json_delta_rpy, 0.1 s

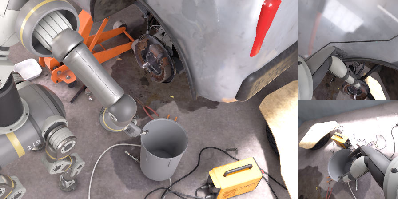R 480 -354 477, 77 28 -57, 0 -90 -44, 42, tips 13 2 105, 13 77 105, 5 37 62, -8 34 55, -18 33 49. L 562 182 850, 54 -80 -26, -82 -57 3, 81, tips 13 10 103, 18 -89 104, 3 -89 105, -11 -90 102, -24 -88 86. Camera -178 -1057 1915, 43 43 -79, 75 -66 4

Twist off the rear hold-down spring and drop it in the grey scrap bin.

{"done": true}
